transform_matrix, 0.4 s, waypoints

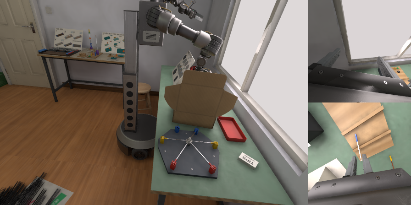R 451 -139 857, 3 1 -100, -34 -94 -2, 18. L 507 350 1338, 93 -17 -34, -25 -95 -21, 110. Base. Camera 67 -1347 1395, 3 85 -52, 100 1 7
right matrix: 0.939 -0.342 0.031 0.451 -0.342 -0.940 0.011 -0.139 0.025 -0.021 -0.999 0.857; gripper: 0.018
left matrix: 0.284 -0.247 0.927 0.507 -0.273 -0.947 -0.169 0.350 0.919 -0.205 -0.336 1.338; gripper: 0.110
base: 0.000 0.000 0.000

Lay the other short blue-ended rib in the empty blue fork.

right matrix: 0.939 -0.341 0.031 0.448 -0.342 -0.939 0.023 -0.135 0.022 -0.032 -0.999 0.801
left matrix: 0.283 -0.247 0.927 0.507 -0.274 -0.947 -0.169 0.349 0.919 -0.206 -0.336 1.338
